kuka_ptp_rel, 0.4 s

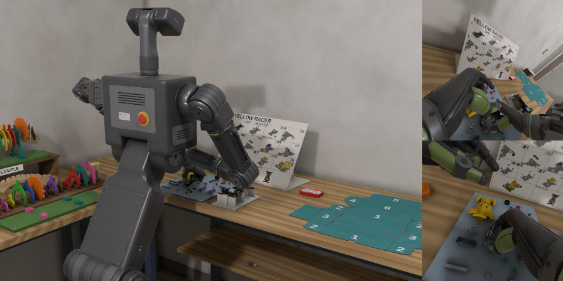R joints 31 10 -81 104 -7 -80 104, 366 115 15, 7 42 -91, 99 -17 0, 12, tips 15 28 124, 15 66 125, 6 43 74, -10 40 66, -22 39 60. L joints 85 67 -129 107 38 28 103, 402 152 153, -20 -92 -34, -98 21 0, 20, tips 15 -22 125, 15 -71 125, 7 -44 74, -10 -40 66, -22 -39 60. Torso joints 458. Base. Camera -1182 -1092 664, 80 56 -23, 57 -82 0

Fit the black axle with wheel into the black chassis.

R: GRIP(0.0)
R: SET_thumb({thumb_x 0.4, thumb_y 6.1, thumb_z -1.6})
R: SET_index({index_x 0.1, index_y -7.3, index_z -1.5})
R: SET_middle({middle_x 0.3, middle_y -0.1, middle_z -2.5})
R: SET_ring({ring_x 0.1, ring_y 0.6, ring_z -1.5})
R: SET_little({little_x 0.4, little_y 0.0, little_z -2.4})
L: GRIP(20.0)
